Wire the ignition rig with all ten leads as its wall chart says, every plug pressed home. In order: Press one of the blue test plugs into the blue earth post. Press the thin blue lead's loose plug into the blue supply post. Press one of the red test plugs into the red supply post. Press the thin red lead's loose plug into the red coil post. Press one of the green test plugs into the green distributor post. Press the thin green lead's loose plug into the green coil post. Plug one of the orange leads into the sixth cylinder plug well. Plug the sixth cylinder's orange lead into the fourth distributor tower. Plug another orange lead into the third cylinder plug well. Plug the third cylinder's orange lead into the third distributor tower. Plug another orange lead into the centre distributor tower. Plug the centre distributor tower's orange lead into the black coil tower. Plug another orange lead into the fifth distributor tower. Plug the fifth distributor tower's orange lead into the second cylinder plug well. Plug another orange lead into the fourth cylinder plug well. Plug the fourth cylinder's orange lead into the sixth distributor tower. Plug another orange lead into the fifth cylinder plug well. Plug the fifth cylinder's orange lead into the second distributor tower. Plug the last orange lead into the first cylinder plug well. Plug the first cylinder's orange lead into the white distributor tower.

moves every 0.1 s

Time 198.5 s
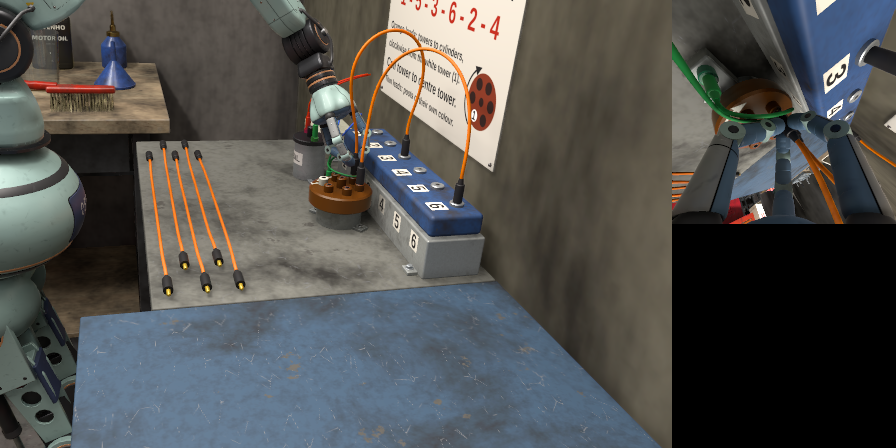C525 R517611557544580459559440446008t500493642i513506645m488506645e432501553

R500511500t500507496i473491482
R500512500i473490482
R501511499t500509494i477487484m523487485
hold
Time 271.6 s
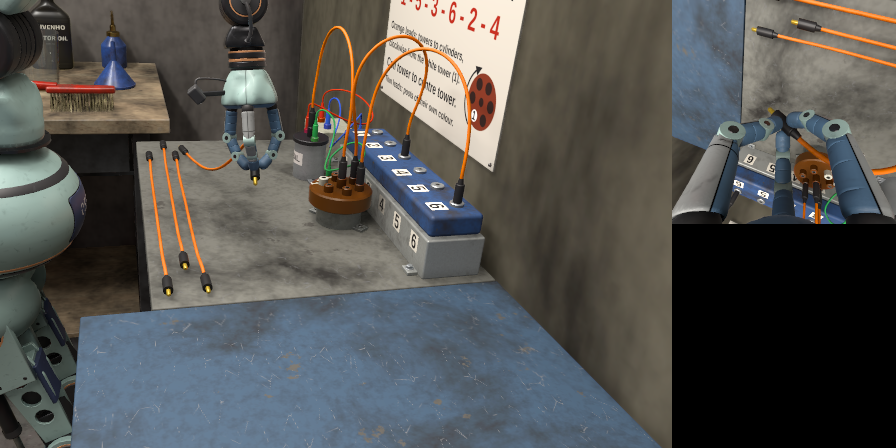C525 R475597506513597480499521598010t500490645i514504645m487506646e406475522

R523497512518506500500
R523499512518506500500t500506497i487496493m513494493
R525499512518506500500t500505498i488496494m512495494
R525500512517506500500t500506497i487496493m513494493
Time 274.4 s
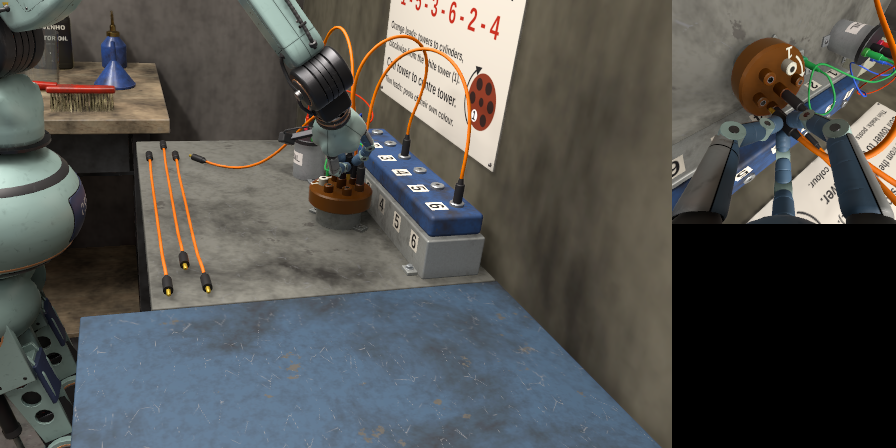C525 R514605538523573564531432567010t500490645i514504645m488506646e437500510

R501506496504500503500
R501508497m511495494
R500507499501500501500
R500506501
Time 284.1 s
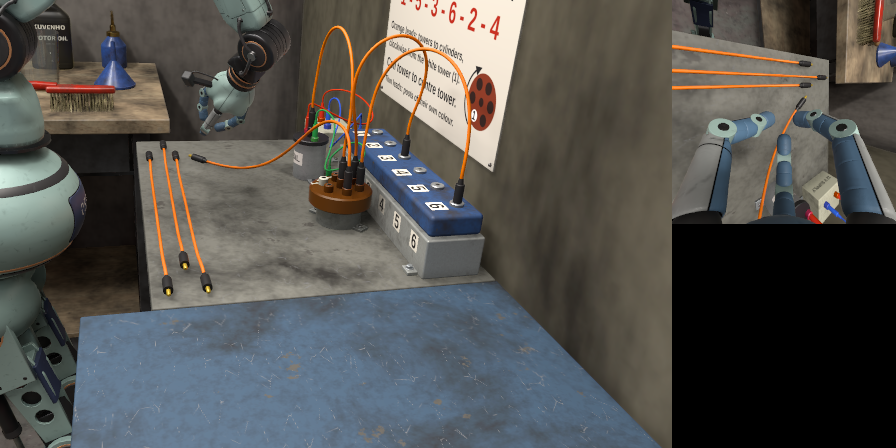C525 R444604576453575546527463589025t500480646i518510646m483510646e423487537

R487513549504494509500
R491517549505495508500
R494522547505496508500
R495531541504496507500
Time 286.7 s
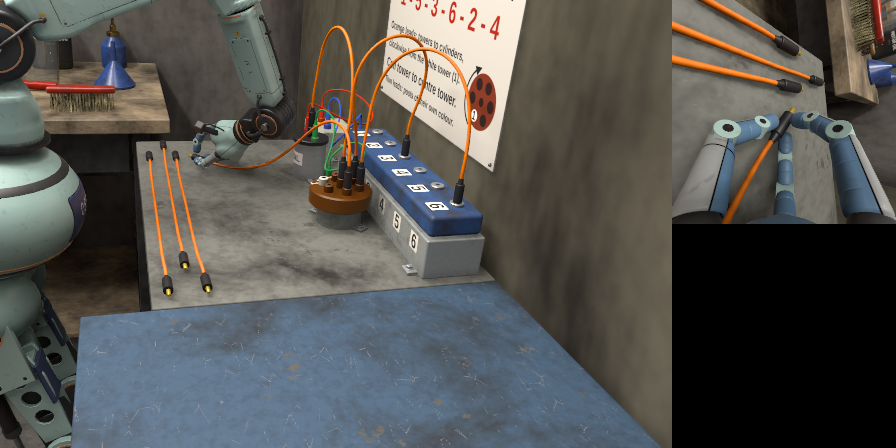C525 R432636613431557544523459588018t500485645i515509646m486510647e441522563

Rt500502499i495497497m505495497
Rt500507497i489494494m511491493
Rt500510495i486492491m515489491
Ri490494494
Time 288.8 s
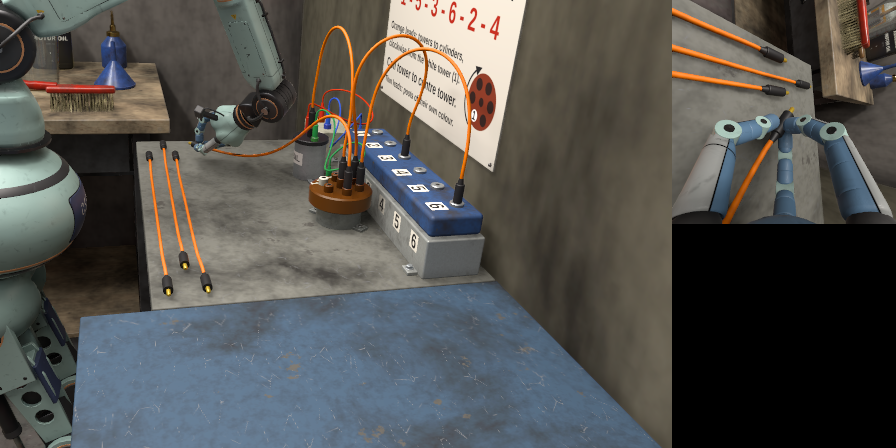C525 R432627613432558544523460589009t500485646i507504643m488509646e438515562

R502476501497501494500i499498499m507490495
R504468502495501492500
R509461504494502490500
R515459506493502488500
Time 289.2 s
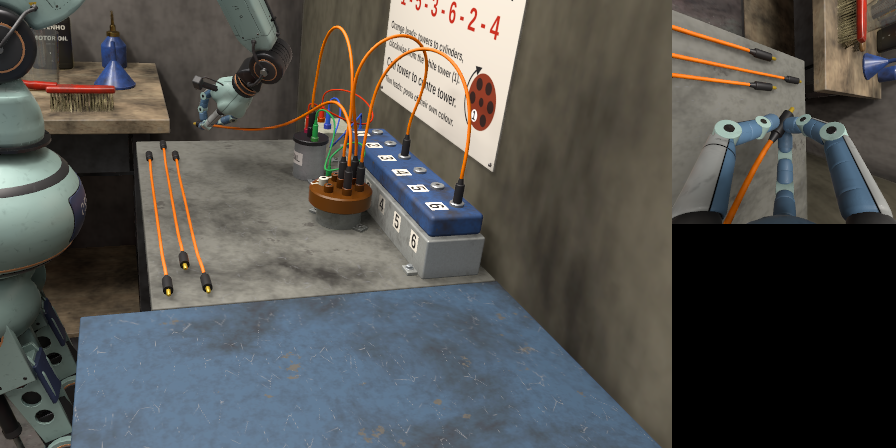C525 R435612614442570541520464591009t500485646i507504643m488509646e429501559

R521460508492502486500
R524465510492503486500
R527469511492503485500m506489495
R530472512491503485500
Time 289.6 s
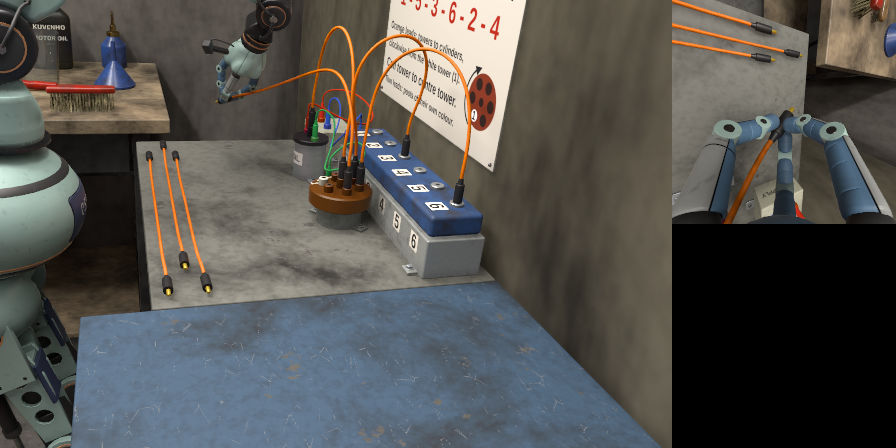C525 R447598618460586533516472594009t500485646i507503643m487509646e418490557

R533475512491503485500
R534478512492502486500t500509495i498499498m507489494
R535479511492502486500t500508496i499499499m506490495
R537478510492503486500t500509496i498499499m507489494
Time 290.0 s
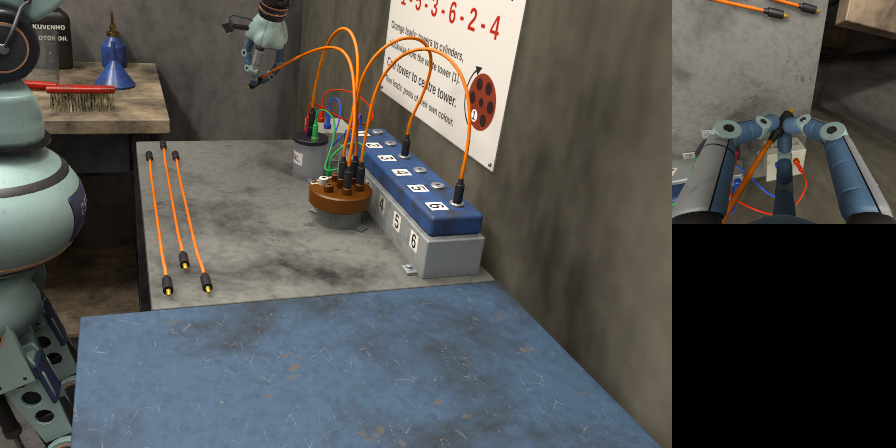C525 R463588623481596522515481597009t500485645i507503642m487508646e415488559

R540478507492503486500t500510495i497498498m509488493
R542478505493502487500t500511494i495497497m511487492
R544478503493502488500t500512494
R545479501493502489500
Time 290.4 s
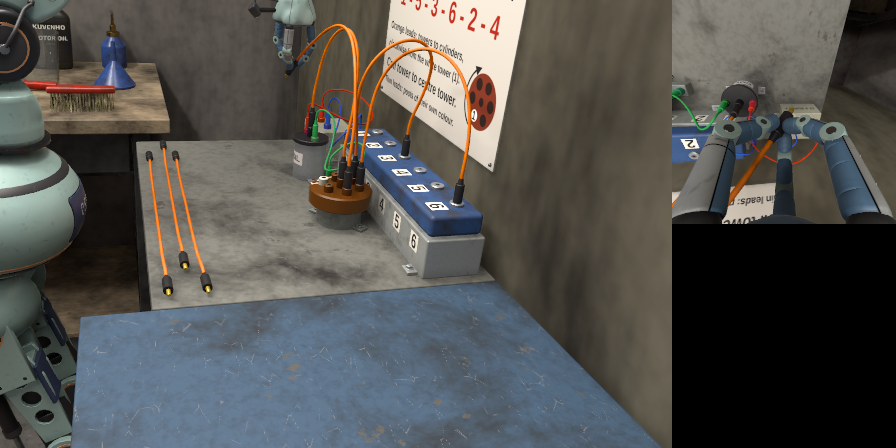C525 R483578624500599511515489598009t500486645i506503642m487508646e417492562

R545479499493502491500m511486491
R546480496494502492500
R548482493494502492500
R547486490493502492500
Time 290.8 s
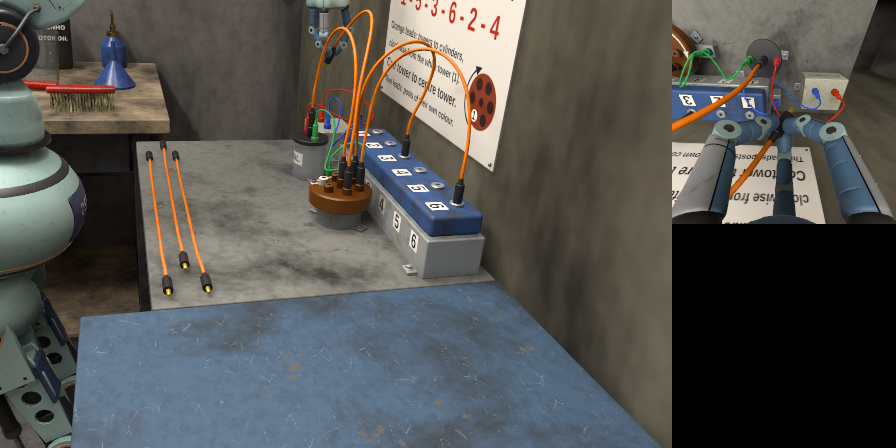C525 R504570621511599501517497598009t500486645i506503642m487508646e426503567

R546493486492502491500
R543502482491502490500
R534515477490503489500
R526526473489503489500
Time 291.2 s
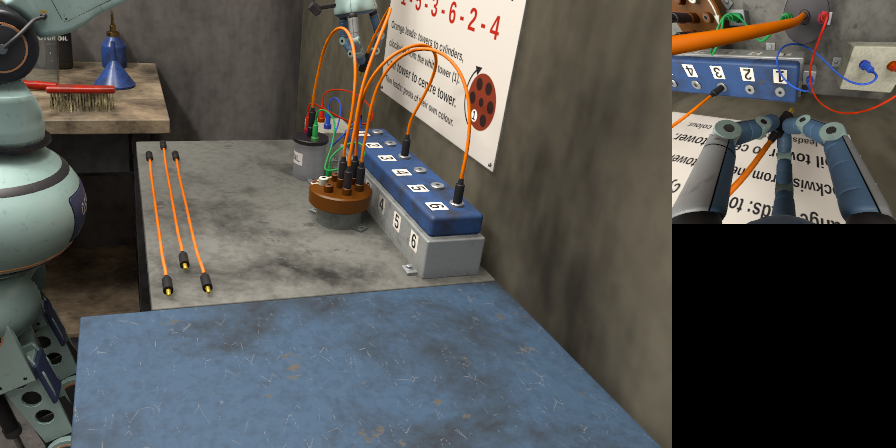C525 R519572613523597488521507598009t500486645i506503642m487508646e434517570

R518533470489503490500
R514537470489502491500i497497498
R517537469490502492500
R520534470491502493500
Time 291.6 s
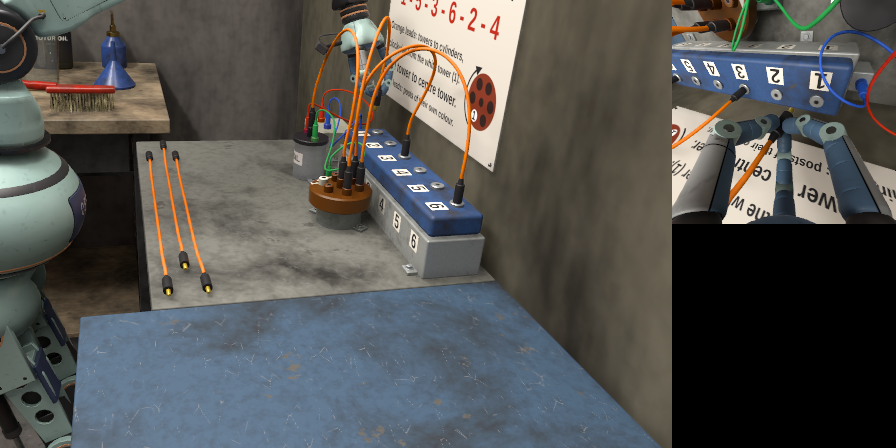C525 R529588597535589470527521594009t500486645i506503642m487508646e435516568

R520528473493502494500
R518520480495501495500
R513512486497501496500t499510495i500499500m509488493
R508507492498501498500t499508496i503500502m507489495
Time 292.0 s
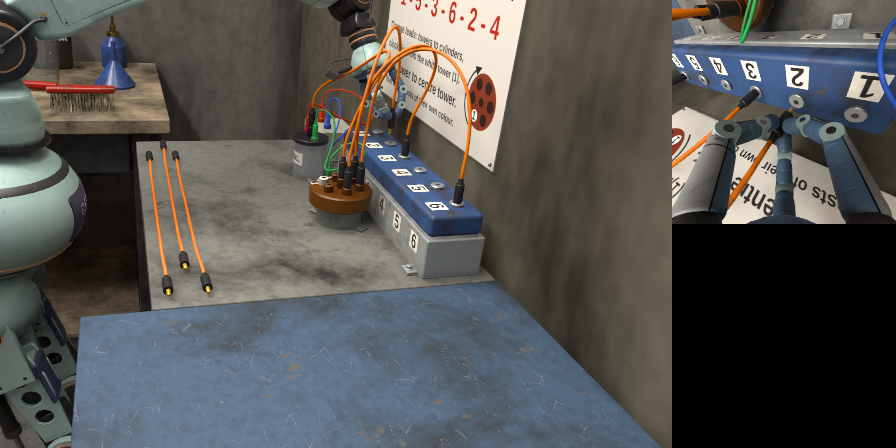C525 R536596589540584464530525592009t500486645i506503643m487508646e438521566

Rt499509496
Ri502500501
Rt500506497i498500499m507492496
R500500500t500504498i499501499m505493496
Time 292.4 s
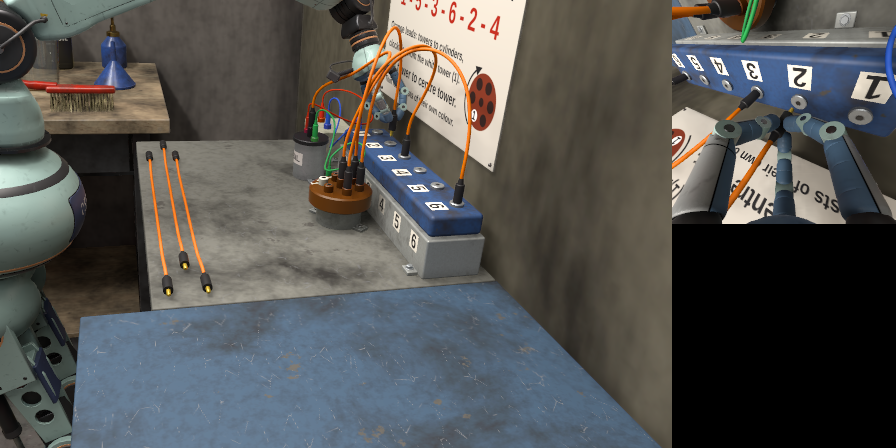C525 R536596589540584463530526592010t500486645i508503643m486509647e439522566

Rm506493496
hold
hold
R500503501
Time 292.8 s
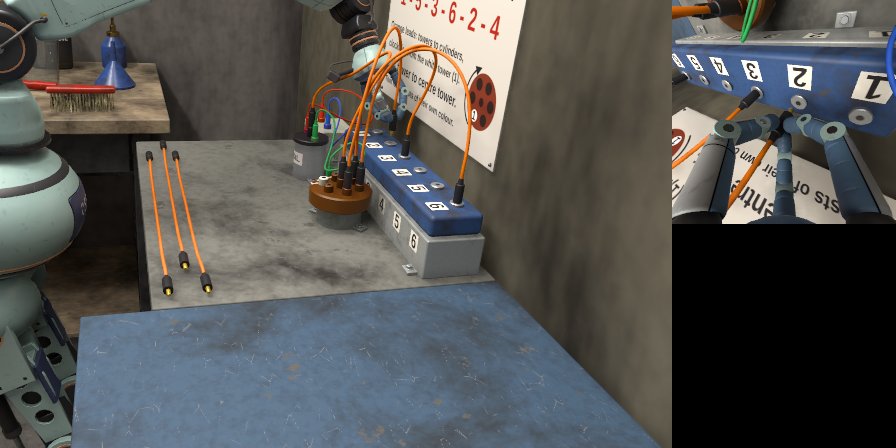C525 R536596589540584463530526592010t500485645i507504643m487509646e439522566

R501505502500500501500
R500507502
R499508501
R500507500
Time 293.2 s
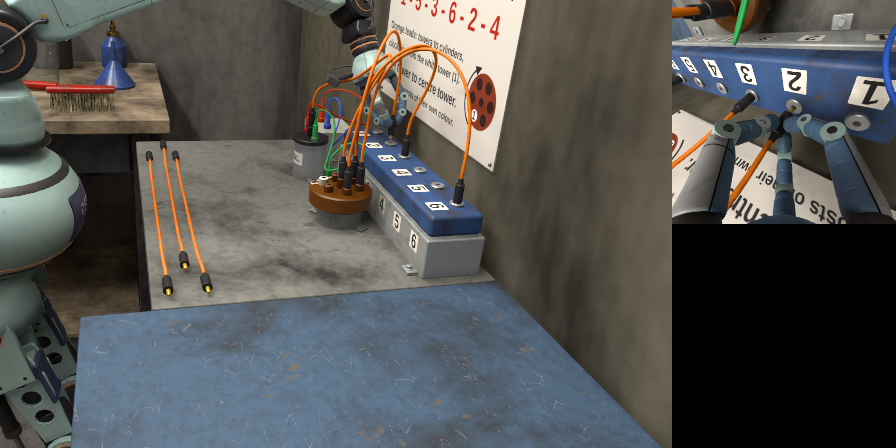C525 R536599589539584463530526592010t500485645i507504643m487509646e440524567

R501505500
R501505500
R500504500
R500503500
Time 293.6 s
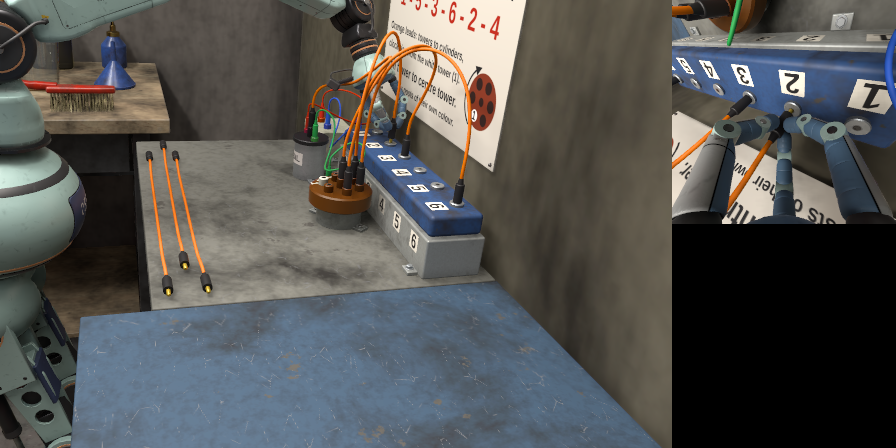C525 R536601589539584463530526592010t500485645i507504643m487508646e440525567

Rt500506497i499499499m507493495
Rt500507497i497499499m509492495
Rt500509496i496498498m510491494
Rt499511494i492496495m513488491
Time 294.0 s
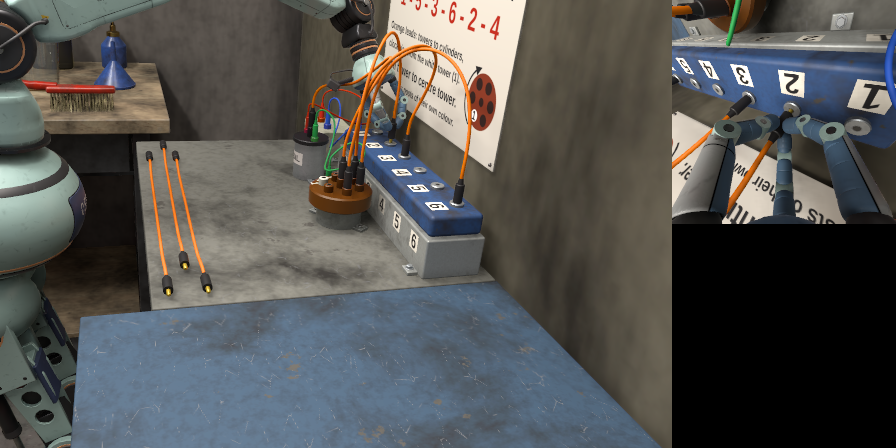C525 R536601589539584463530526592009t500486645i506503642m487509646e440525567

R500504500t499517490i486492489m521484485
R500507500t499518489i484491488m523483483
R499509500t499518490
R500510500t499517490
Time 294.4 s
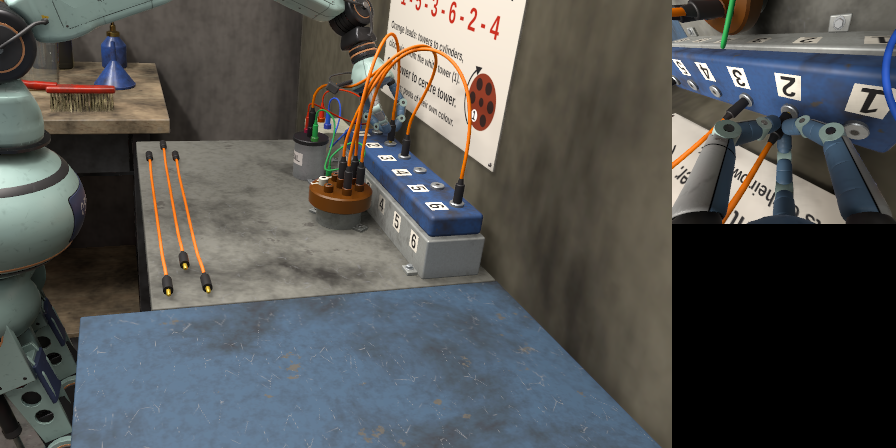C525 R536603590540584463530526592007t500487644i505503642m487508646e440526567

R500511500t499517491i486491489m523484483
R500513500t499517490
R500512500
hold
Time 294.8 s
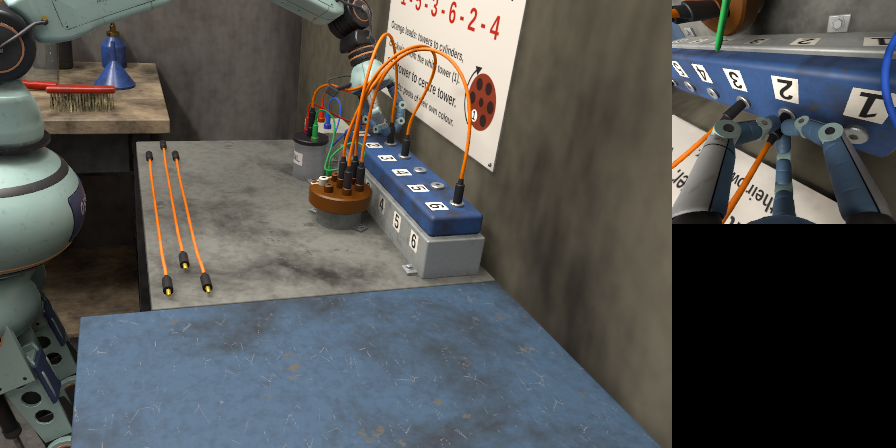C525 R536604590540584463530526592007t500487644i504503641m487508646e440526568

Rt500517491i486492489m525486483
hold
Rt500513494i489494492m519489488
R500505500t500504498i496498498m507496497
R500502500t500499500i501500500m499500500
R501502500t500497500i503502500m498501500
Rt500496500i505503501m496502500
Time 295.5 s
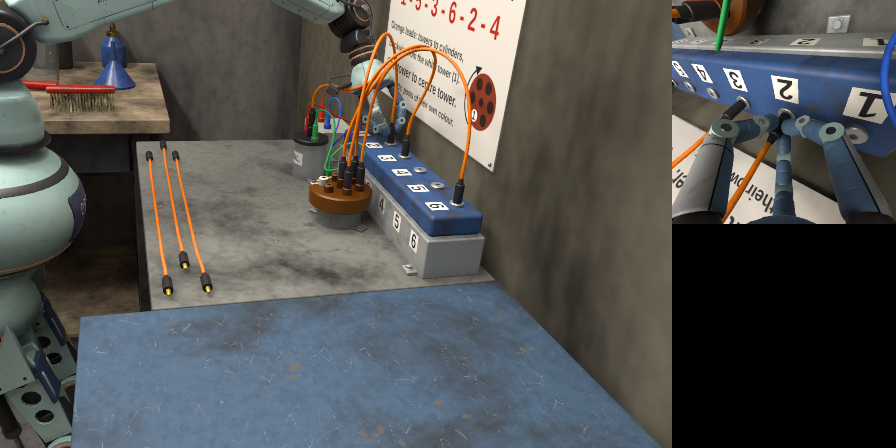C525 R536604590539584463530526592011t500484644i505503641m484509646e440526568

hold
R500501500t500497500
R500500500t500499501i506503502m498501500
Rt500497501i508505503
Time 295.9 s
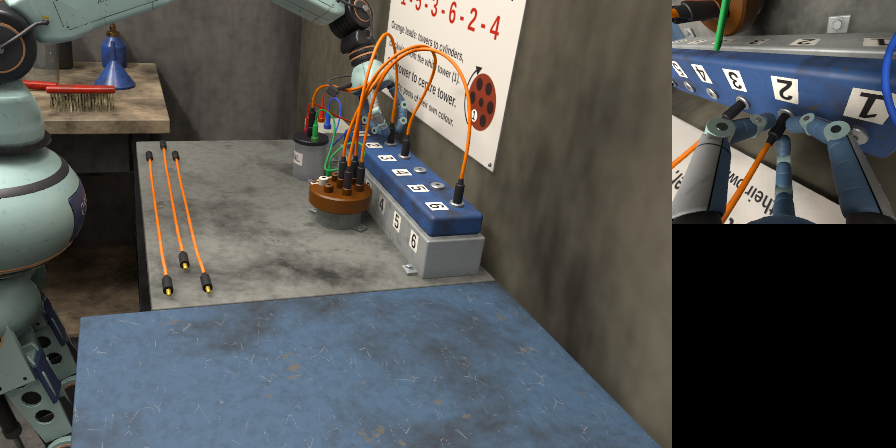C525 R536604590539584463530526592020t500481645i511506643m481510646e440527568

Rt500497501i509505503m499501500
Rt500497501i507504502
Rt500498501i505502502m499501501
hold
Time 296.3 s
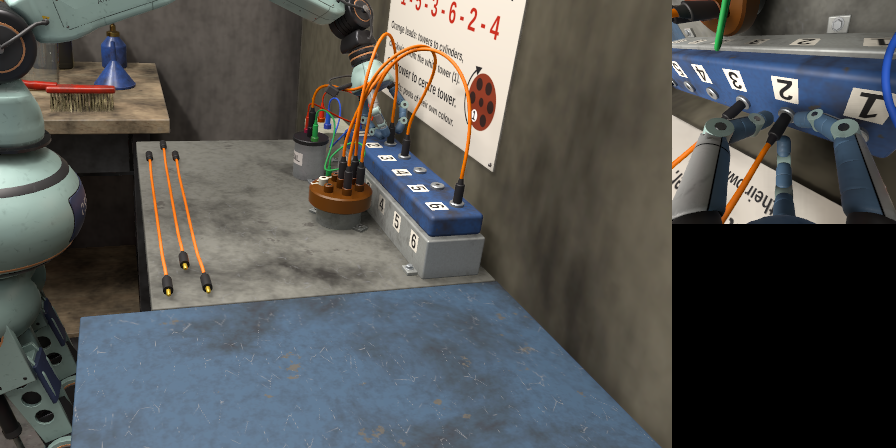C525 R536604590539584463530526592029t500477646i519511646m480511646e440527568

R499499500
R497494502500499499500t500505498i494497497m507496497
R495487504t500502500i498499500m503499499
R492478507500498498500t500507497i491495496m510494495
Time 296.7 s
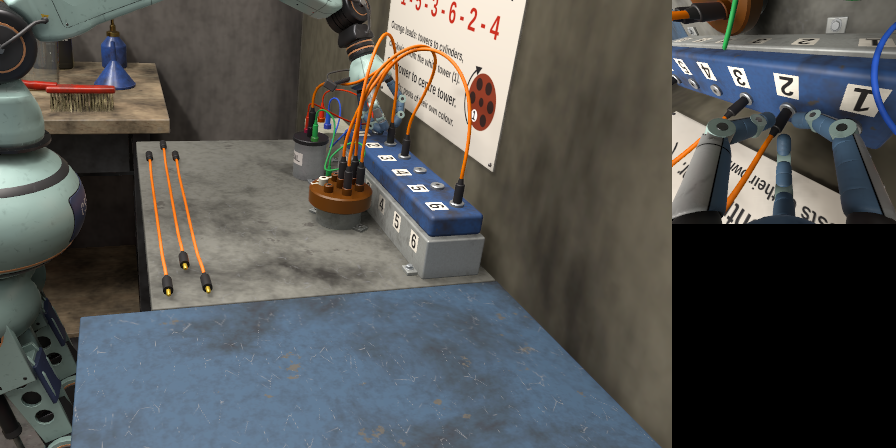C525 R534600591540584464529526592023t500480645i517509645m484510645e439524568

R489469509500497496500t500513495i484491492m517490491
R487459510500497495500t500502500i497499499m503498499
R486453511500497494500t500505499i494496498m506497498
R487450510500497493500t500491504i510506506m489507506
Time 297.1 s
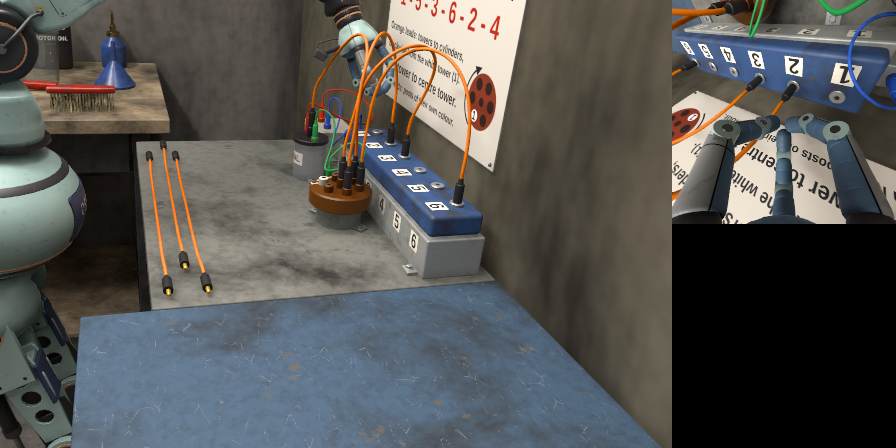C525 R530584595548581466527524593006t500486644i509505642m492505642e431510567

R489449508501497493500
R491449507501497492500
R493448505500498491500
R495448503500498490500i502501500
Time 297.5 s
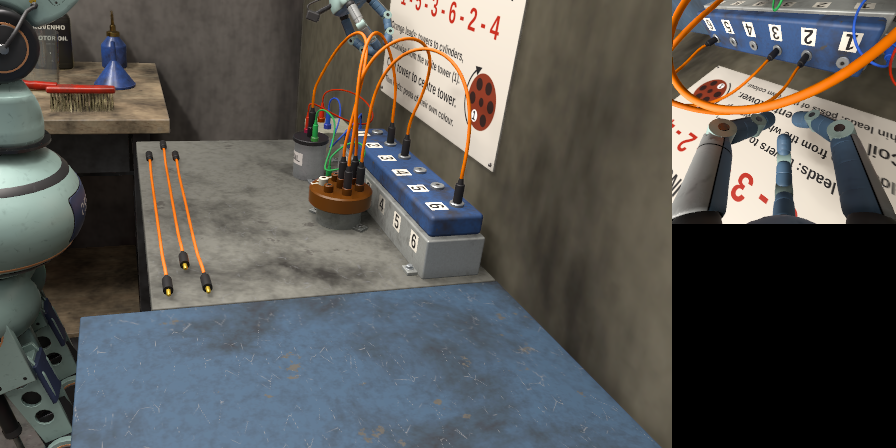C525 R526558599561573469525519595024t500480646i517510647m483510646e422497564

R496450501501498490500
R495450495500499490500
R492453488498499490500
R486464476495499491500
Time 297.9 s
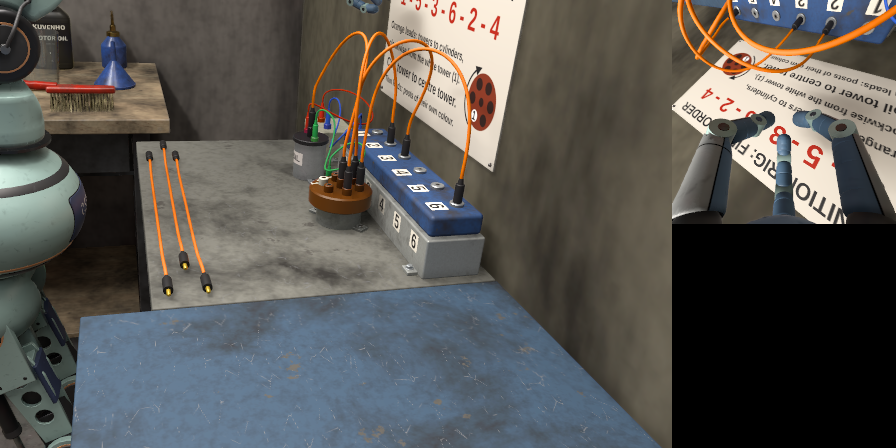C525 R523537595572563470526517595025t500479646i518510646m483510646e413487559

R479479465492499494500
R476495459490500498500
R475508456489500501500
R477518458489500503500
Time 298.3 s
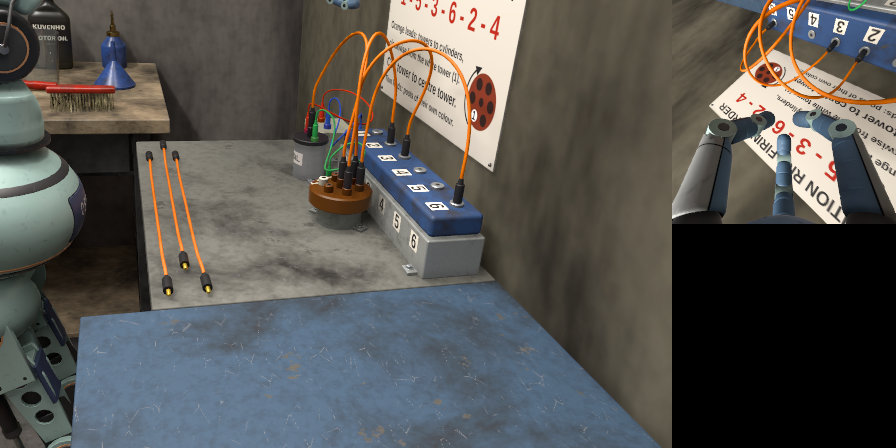C525 R513536577574556462525530592025t500479646i518510646m483510646e402477549

R477523459489501504500
R477525460490502505500
R478526461490501505500
R478527461490501506500
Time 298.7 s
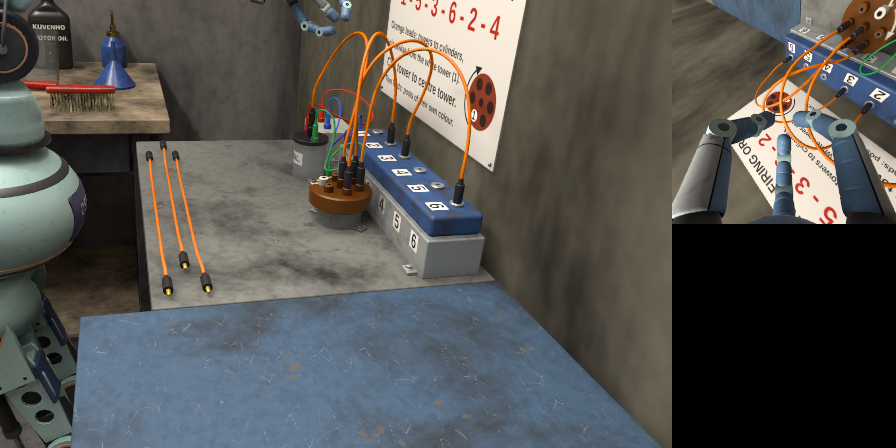C525 R502547559570554453523545586025t500479646i518510646m483510646e396473543

R478528461491502506500
R479529462491502506500
R479529462491501507500
R479529463492501507500
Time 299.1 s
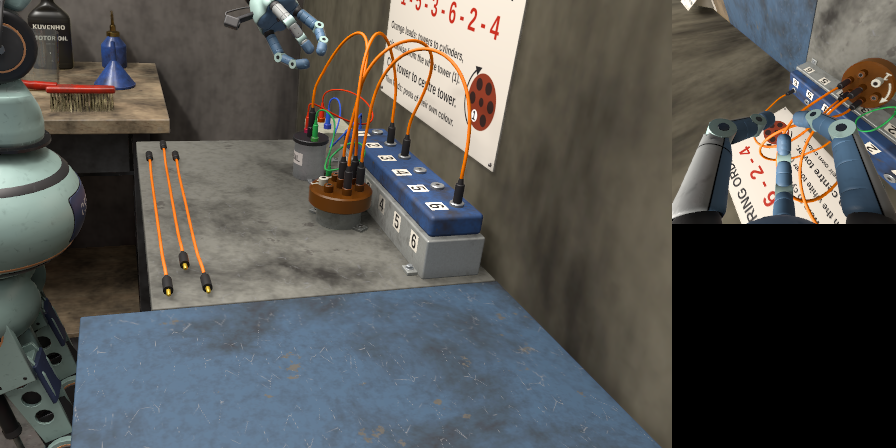C525 R492559542564554445519558579025t500479646i518510646m483510646e394472539

R479530463493502507500
R480531464493502508500
R480532464493501508500
R480532464493502508500
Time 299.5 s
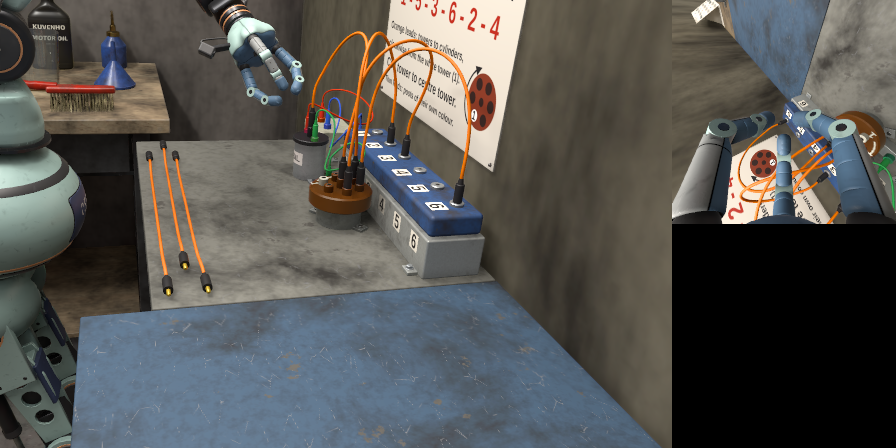C525 R483573526557554438513568572025t500479646i518510646m483510646e397472538

R480532464493502509500
R480533465494502509500
R480534464495502509500
R481535465495502509500
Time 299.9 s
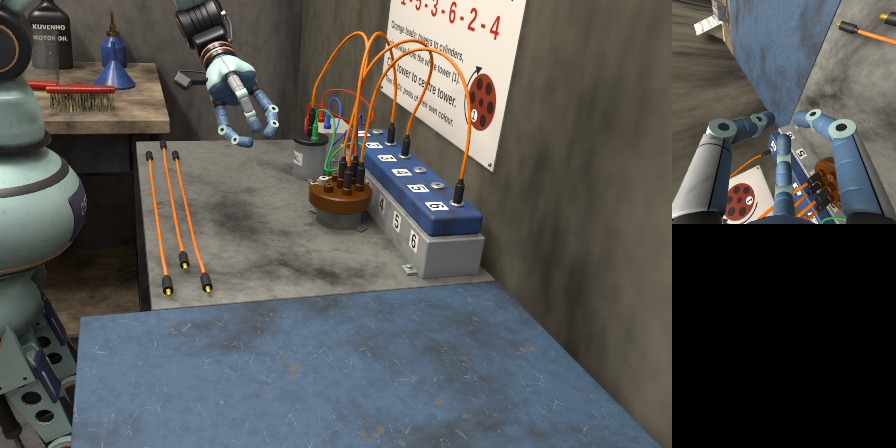C525 R474588510548556432505575566025t500479646i518510646m483510646e404475537

R482534467495502509500
R483535467495502509500
R483537467495502509500
R484538468495502510500
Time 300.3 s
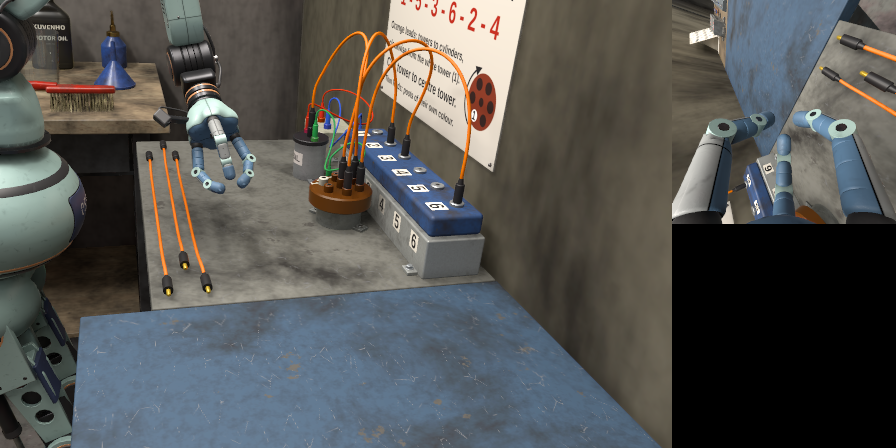C525 R466602497540556428497580560025t500479646i518510646m483510646e418483536

R486539470495502509500
R487541473496502509500
R489542475497501509500
R494538481498501507500
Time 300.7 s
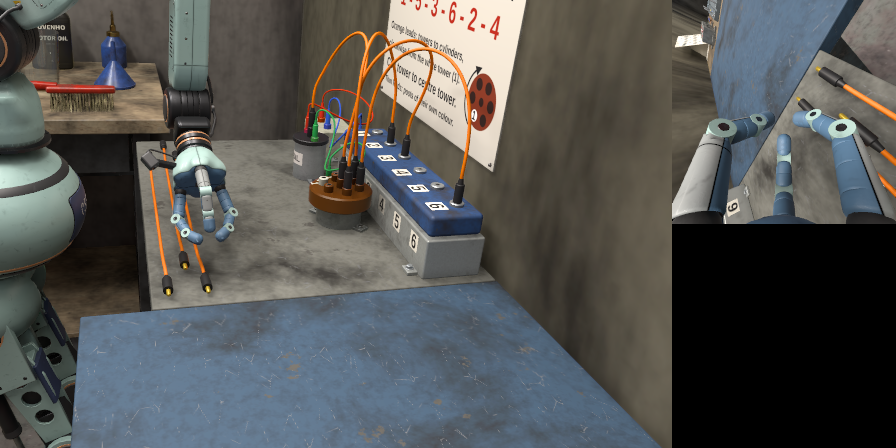C525 R460622483529557423486582555025t500479646i518510646m483510646e435497532

R497531487498501505500
R499521493499501504500
R499513497
R500506499
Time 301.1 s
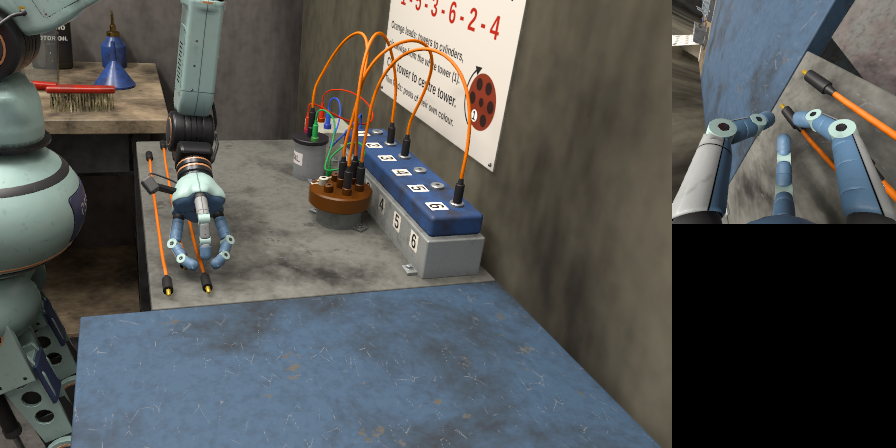C525 R459631481525557422483582554025t500479646i518510646m483510646e443507530

hold
hold
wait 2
R501502497500499501500
R502505494
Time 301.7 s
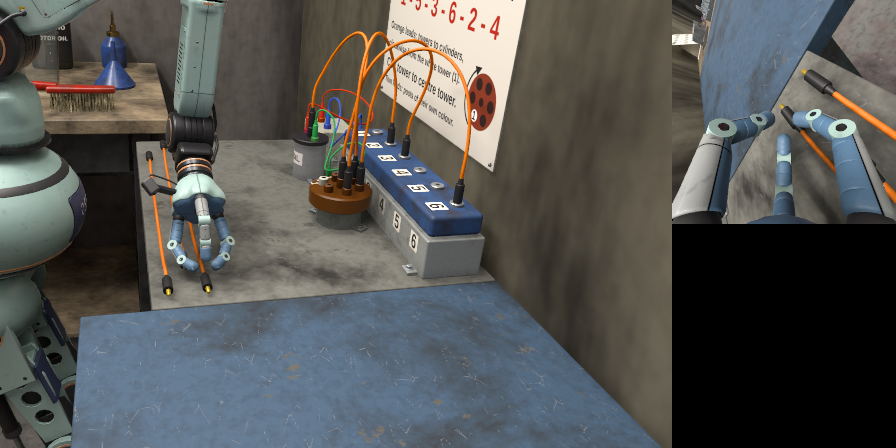C525 R459631480525557422482582554025t500479646i518510646m483510646e443507529

R502508493
R501511494
R501511497500499500500
R501508499
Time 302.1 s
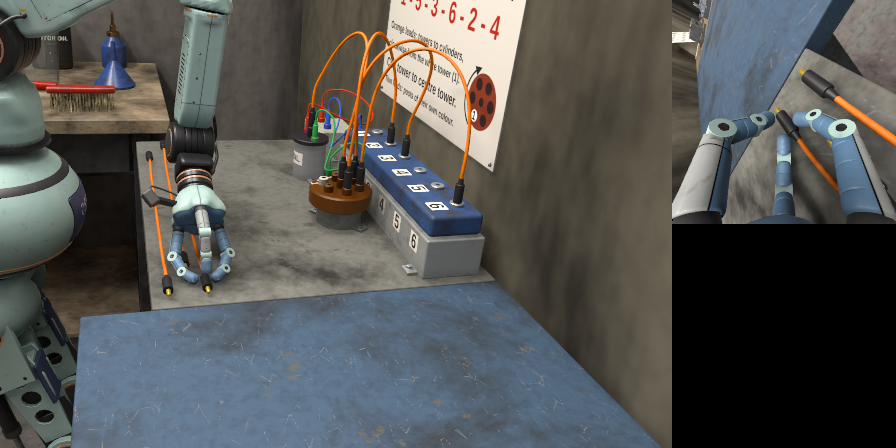C525 R460635478526557422481582554025t500479646i518510646m483510646e446512527

R500505500
Ri500503501
Rm499504501
Rt500505500i496502501m504502501
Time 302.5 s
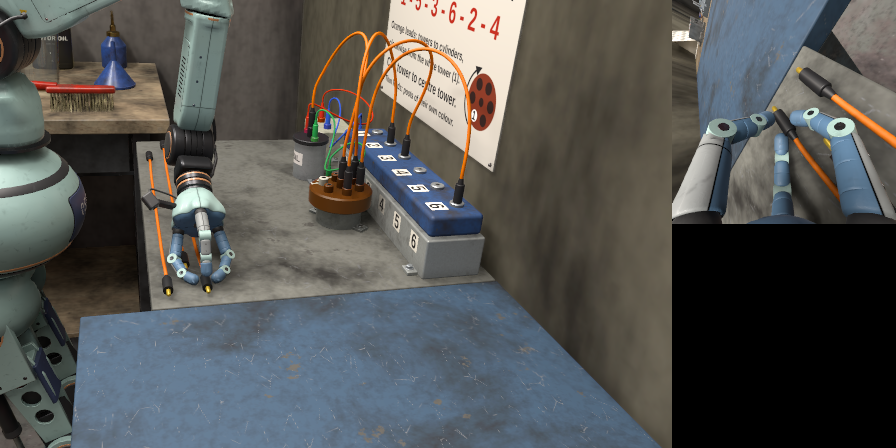C525 R460636478526557422481582554023t500480646i517506646m483506646e446512527

Rm504501501
Ri496501501
Rt500501500i499503500m501503500
Rt500503498i495501498m505501498
Rt500507496i489497495m511497495
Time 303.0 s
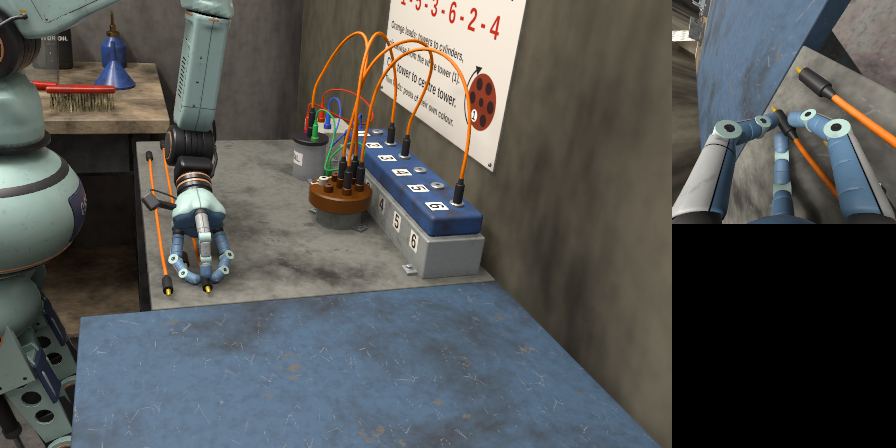C525 R460636478526557422481582554015t500485646i515505646m485505646e446513527

Rt500511495i484494492m516494492
Rt500509496
hold
Rt500506497i485495492
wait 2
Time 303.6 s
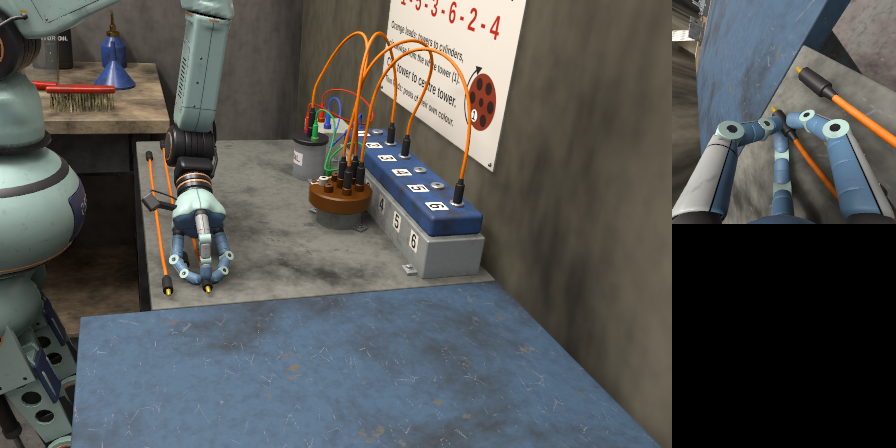C525 R460636478526557422481582554009t500490644i513504645m487504645e446513527

R500496500
R500490500m515496492
R500483500t500505497
R500480500
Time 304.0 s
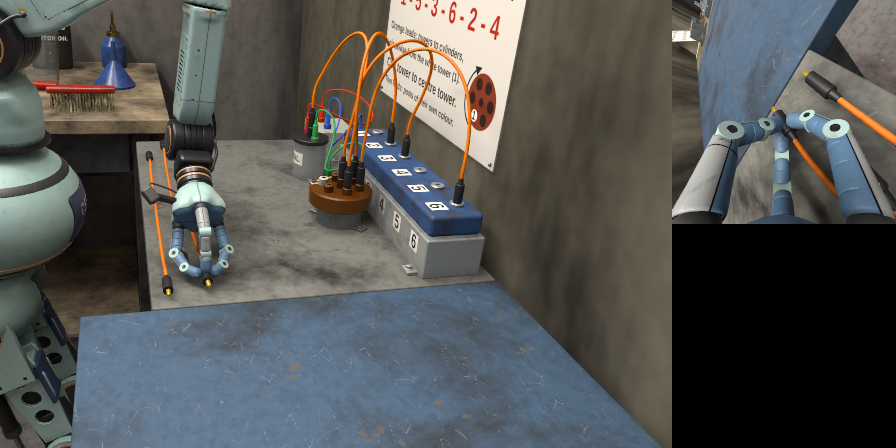C525 R460632478526557422481582554009t500490644i513504645m487504645e444509527

R500487500i485496492
hold
hold
R501493500501501500500
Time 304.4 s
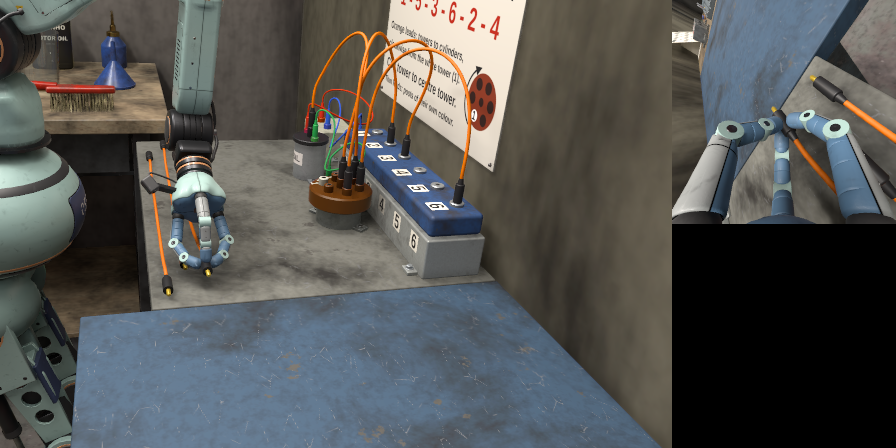C525 R460629478526558422481582554009t500490643i513504645m487504645e442505527

R500484500502501500500i484496492
R501474501504502500500
R503466502507503500500
R507458504510503500500
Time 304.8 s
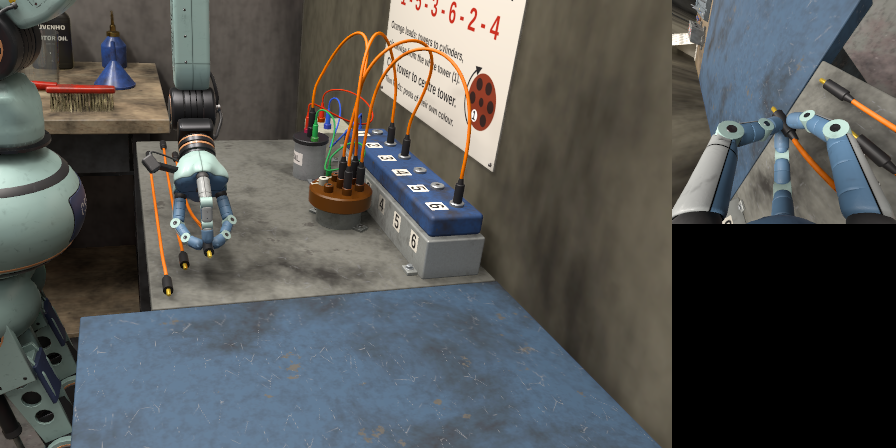C525 R461619478524562426483578560009t500490643i513504645m487504645e431493525

R512453507512504500500
R517457511513506500500m516496492
R522461515515506499500
R526468518516506499500
